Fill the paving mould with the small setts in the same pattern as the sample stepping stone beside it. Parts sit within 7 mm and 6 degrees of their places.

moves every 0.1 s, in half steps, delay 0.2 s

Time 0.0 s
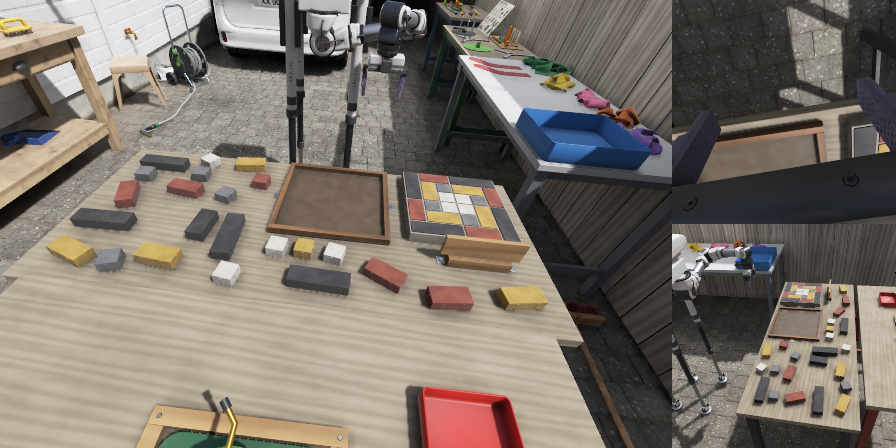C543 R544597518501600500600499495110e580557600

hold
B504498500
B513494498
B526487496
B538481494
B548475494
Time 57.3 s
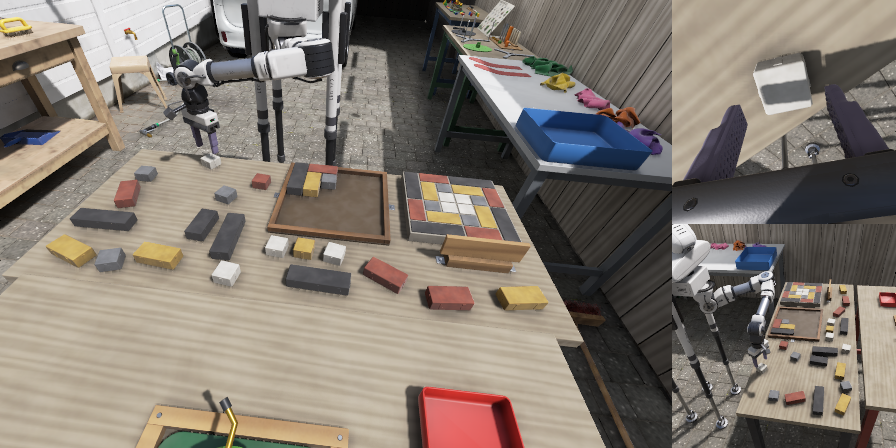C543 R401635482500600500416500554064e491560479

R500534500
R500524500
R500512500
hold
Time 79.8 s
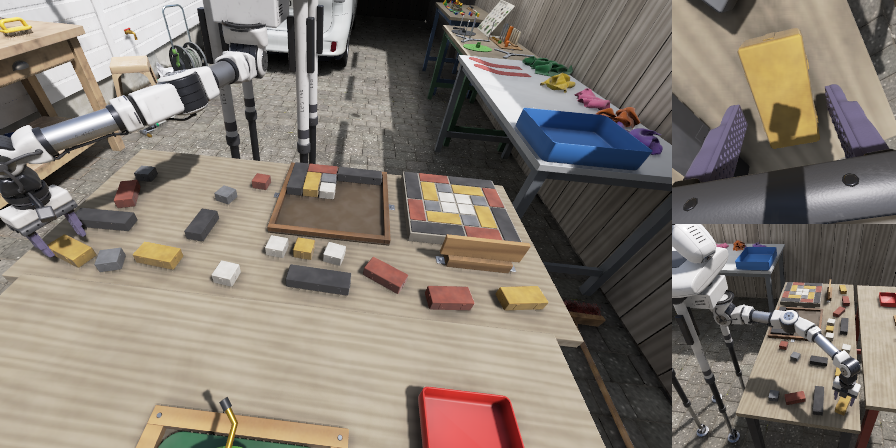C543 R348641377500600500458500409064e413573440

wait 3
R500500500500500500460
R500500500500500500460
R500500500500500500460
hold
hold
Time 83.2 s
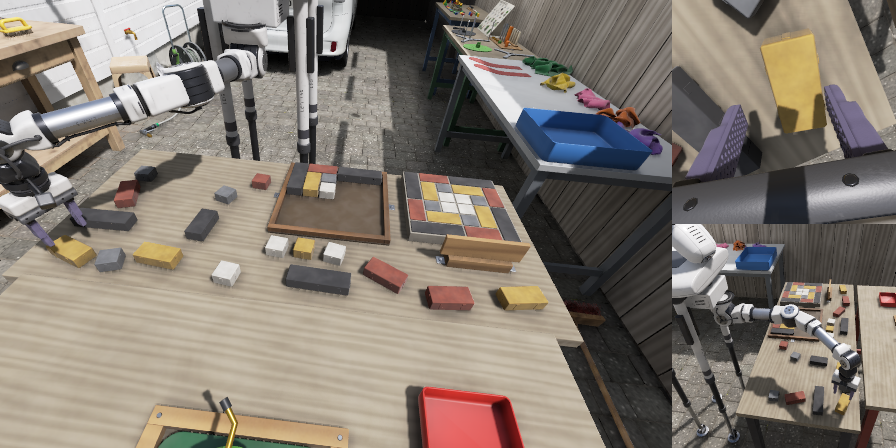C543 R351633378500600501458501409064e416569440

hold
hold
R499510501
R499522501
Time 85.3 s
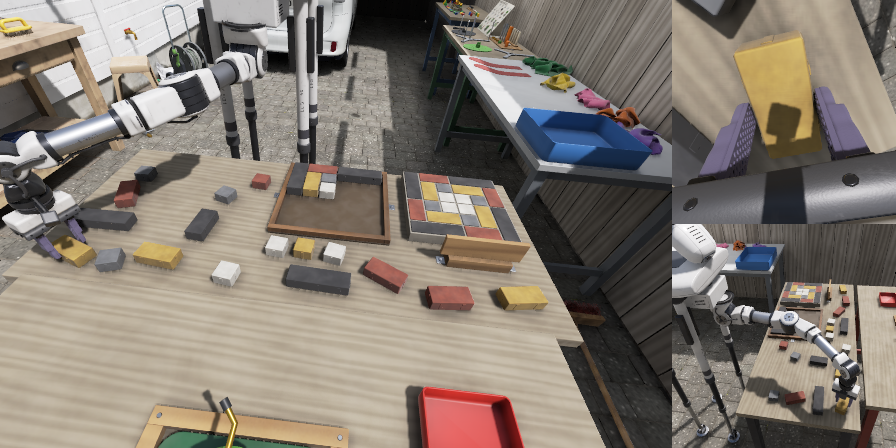C543 R349644376500600499458499409049e413575440

R513436507
R534428516
R561434529500498500500
R586454538501494501500
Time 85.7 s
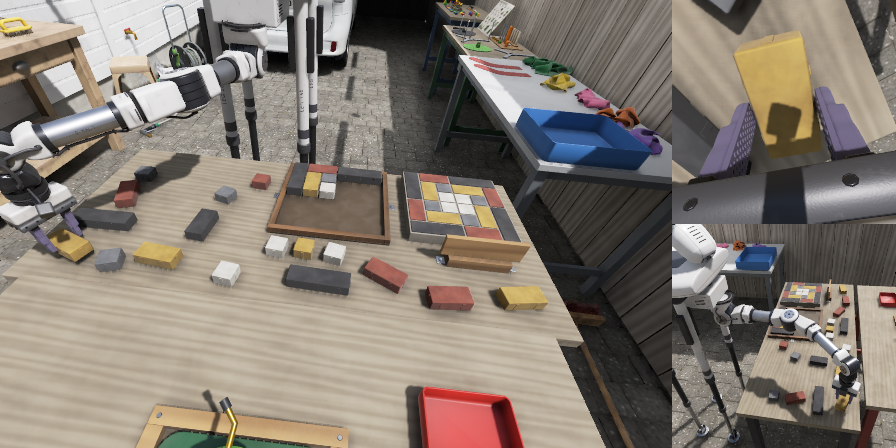C543 R350637377500600499458499409049e415570440

R600474546501494501500
R604488550503494500500
R606494552501494499500
R604496550500494500500
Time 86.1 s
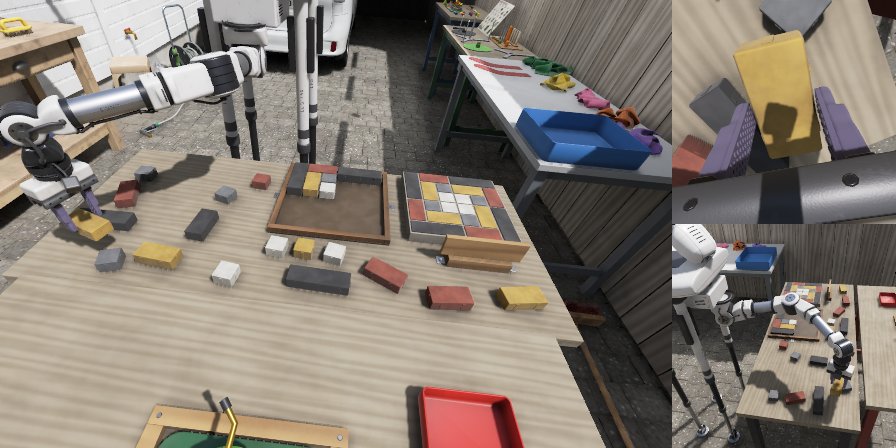C543 R365627384500600499461499408049e437561439

R606496552500494500500
R606498552501494501500
R607498550503494500500
R606498549501494499500
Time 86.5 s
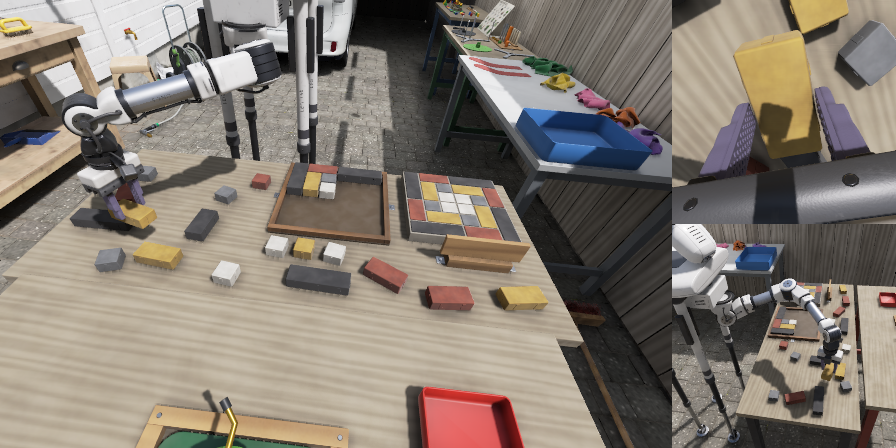C543 R386627394500600499464499407049e461555445

R604498550500494500500
R604498550500494500500
R606498549501494501500
R606498549500494500500
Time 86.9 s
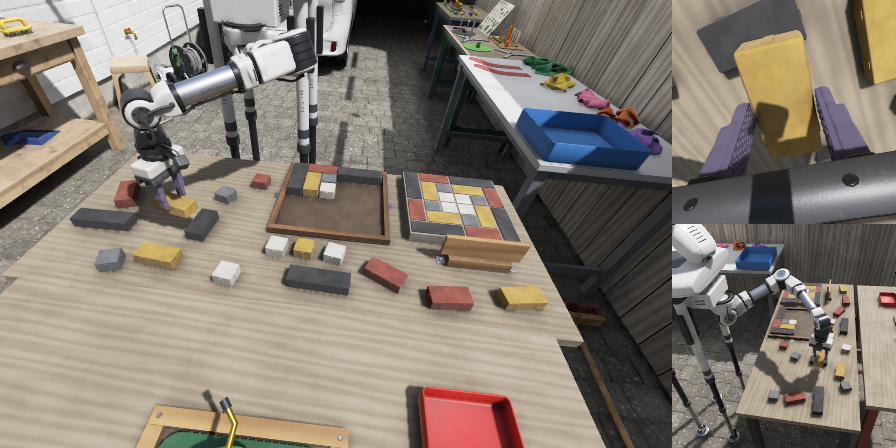C543 R408627404500600499468499405049e481550456

R606498549500494500500
R604496550500494500500e570496584
R603498549501494501500e567506586
R604500550501494499500e570526592
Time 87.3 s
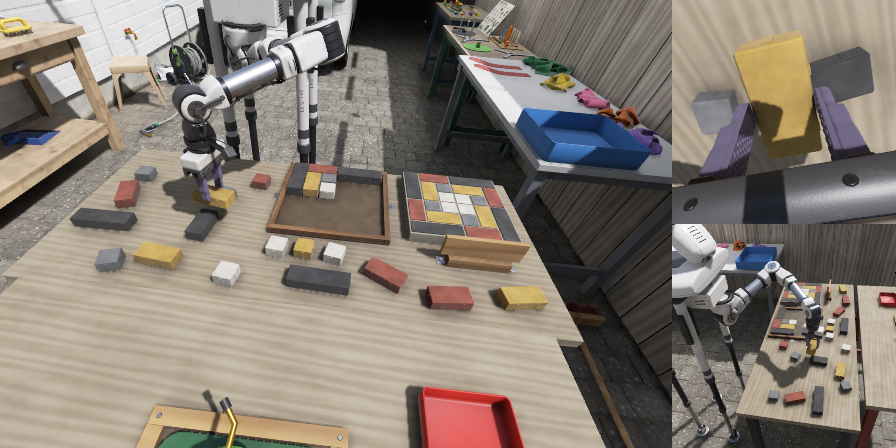C543 R427627412500600499472499404049e498547472

R604498550501494499500e563530594
R604498550500494500500
R604498547500494500500
R604498547500494500500
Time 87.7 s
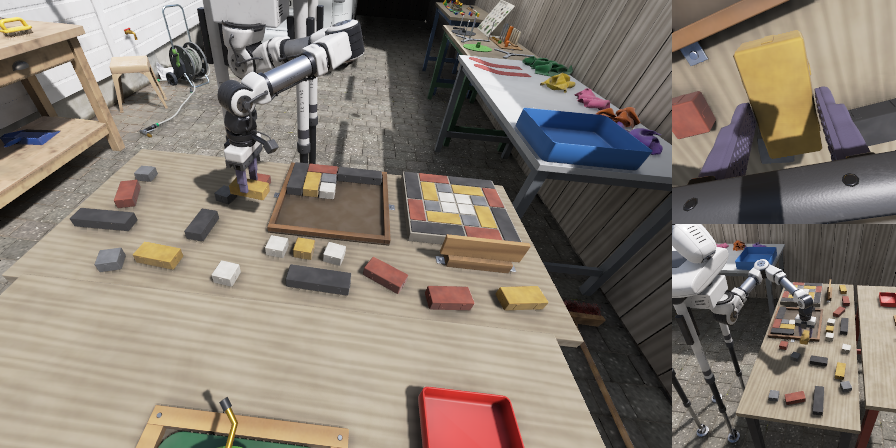C543 R451627424500600500476500403049e511551490

R604498547500494500500
R604498550500494500500
R604498550500494500500
R603498549501494499500
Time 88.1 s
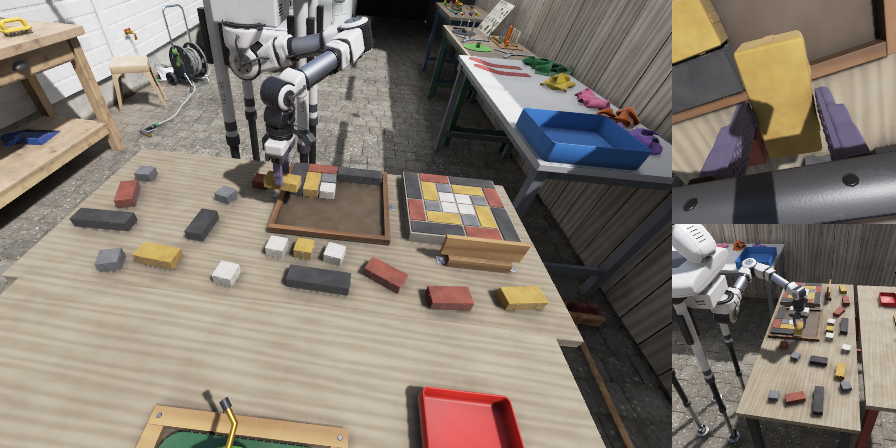C543 R469627432499600499480499402049e519552511

R604498547501494499500
R604500547500494500500
R604500550500494500500
R601504548500494500500
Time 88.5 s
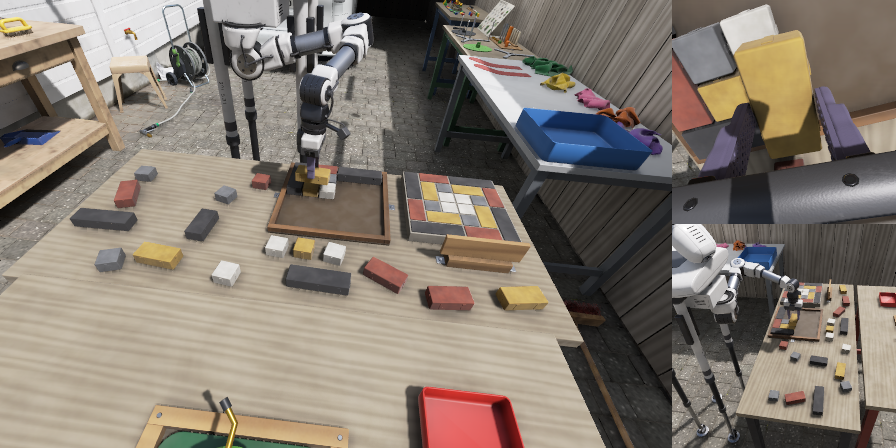C543 R493627443500600500485500401049e521552529

R596512545
R576520537500496500500e498522542
R549522525
R523518511
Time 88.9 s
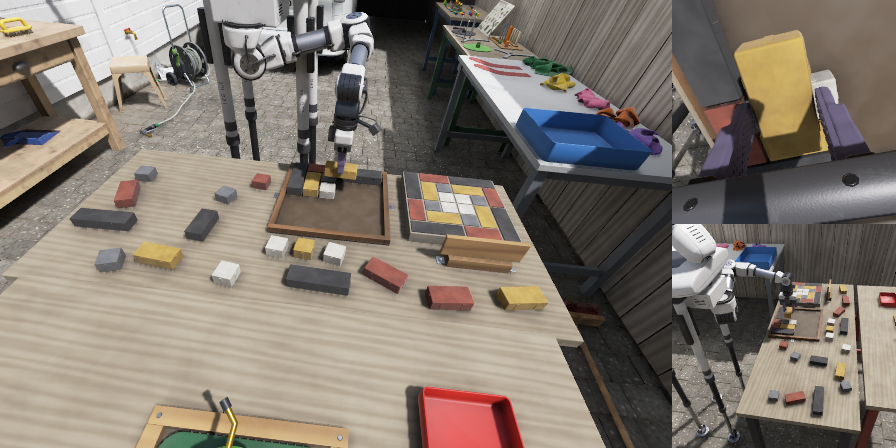C543 R514628453499600500488500401049e520554543

hold
hold
hold
hold
